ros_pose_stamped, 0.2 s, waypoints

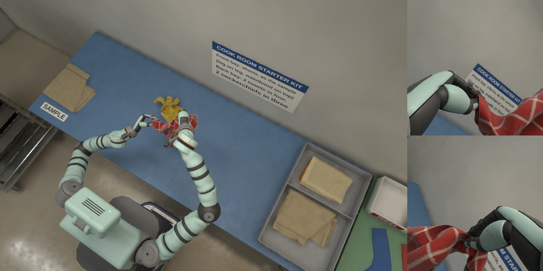R 571 -55 576, 30 22 -93, 77 52 37, 0, tips 13 31 105, 18 44 106, 4 44 107. L 539 93 425, 45 -89 1, -89 -45 -12, 0, tips 13 -40 103, 19 -44 106, 3 -39 103. Base. Camera 215 -407 1707, 28 20 -94, 53 -85 -2
right_pose: {position: {x: 0.5714, y: -0.0550, z: 0.5759}, orientation: {x: 0.456, y: 0.869, z: 0.172, w: 0.081}}
right_gripper: {position: 0.0000}
right_thumb: {thumb_x: 0.0131, thumb_y: 0.0314, thumb_z: 0.1053}
right_index: {index_x: 0.0182, index_y: 0.0437, index_z: 0.1060}
right_middle: {middle_x: 0.0041, middle_y: 0.0441, middle_z: 0.1069}
left_pose: {position: {x: 0.5391, y: 0.0930, z: 0.4248}, orientation: {x: 0.578, y: -0.403, z: 0.625, w: 0.336}}
left_gripper: {position: 0.0000}
left_thumb: {thumb_x: 0.0129, thumb_y: -0.0399, thumb_z: 0.1031}
left_index: {index_x: 0.0189, index_y: -0.0441, index_z: 0.1059}
left_middle: {middle_x: 0.0035, middle_y: -0.0388, middle_z: 0.1031}
base: {forward: 0.0000, left: 0.0000, turn_left: 0.000}

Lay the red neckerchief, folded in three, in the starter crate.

right_pose: {position: {x: 0.5702, y: -0.0624, z: 0.5663}, orientation: {x: 0.471, y: 0.861, z: 0.175, w: 0.076}}
right_thumb: {thumb_x: 0.0181, thumb_y: 0.0694, thumb_z: 0.0826}
right_index: {index_x: 0.0154, index_y: 0.0181, index_z: 0.0911}
right_middle: {middle_x: 0.0042, middle_y: 0.0282, middle_z: 0.0972}
left_pose: {position: {x: 0.5374, y: 0.0929, z: 0.4344}, orientation: {x: 0.594, y: -0.452, z: 0.584, w: 0.319}}
left_gripper: {position: 0.0002}
left_thumb: {thumb_x: 0.0181, thumb_y: -0.0698, thumb_z: 0.0839}
left_index: {index_x: 0.0148, index_y: -0.0201, index_z: 0.0928}
left_middle: {middle_x: 0.0043, middle_y: -0.0312, middle_z: 0.0984}
base: {forward: -0.0001, left: 0.0003, turn_left: 0.000}
